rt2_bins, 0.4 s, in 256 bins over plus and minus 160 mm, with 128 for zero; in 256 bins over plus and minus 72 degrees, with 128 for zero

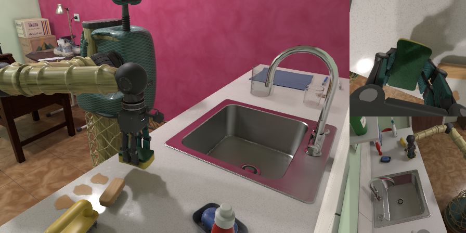R 651 -583 978, 1 0 -100, 19 -98 0, 53. Camera 1120 -1050 1429, -52 73 -45, 81 58 1

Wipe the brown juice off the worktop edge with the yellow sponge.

0 82 117 115 128 128 112 137
